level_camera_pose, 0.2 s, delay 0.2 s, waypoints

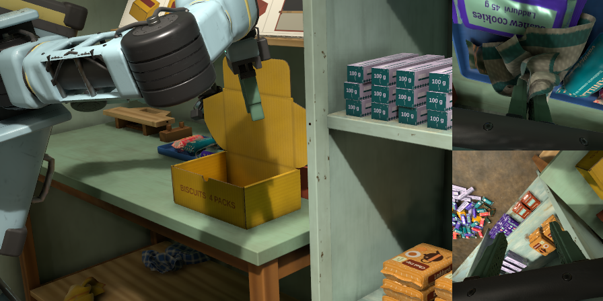R 33 236 1118, 17 98 0, -9 1 100, 60. L -24 467 1834, 27 93 24, -69 1 73, 5. Base. Camera 521, -2 26 96, 100 6 0
R508559530517598500491501600060 L494617709527593524431501573005 B500500500

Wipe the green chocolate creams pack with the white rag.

R509559530517598500491501600060 L501618701525594524431500572003
